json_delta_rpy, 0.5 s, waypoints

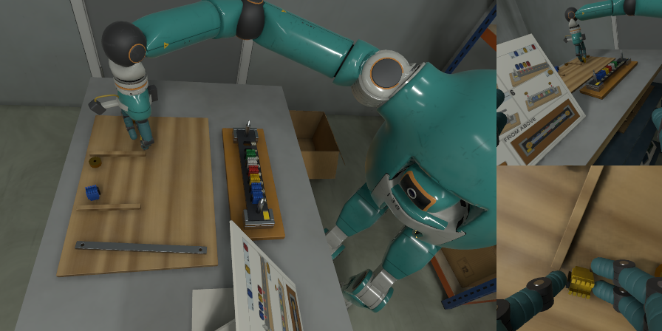R 515 -529 892, 0 0 -100, -17 -98 0, 22, tips 0 -20 145, 12 19 147, -12 19 147. L 419 159 1069, 15 -97 -20, -96 -9 -28, 126, tips 0 75 145, 12 -74 147, -12 -74 147. Base. Camera 731 -62 1439, -51 -37 -78, -72 68 15

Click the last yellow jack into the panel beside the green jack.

{"right": {"position": {"x": 0.0, "y": -0.3, "z": -1.9}, "rotation": {"roll": 0.0, "pitch": -0.1, "yaw": 0.0}, "grip": 0.14, "thumb": {"thumb_x": 0.0, "thumb_y": 2.0, "thumb_z": -0.2}, "index": {"index_x": 0.0, "index_y": -2.3, "index_z": -0.2}, "middle": {"middle_x": 0.0, "middle_y": -2.6, "middle_z": -0.2}}, "base": {"forward": 0.1, "left": 0.1, "turn_left": 0.0}}
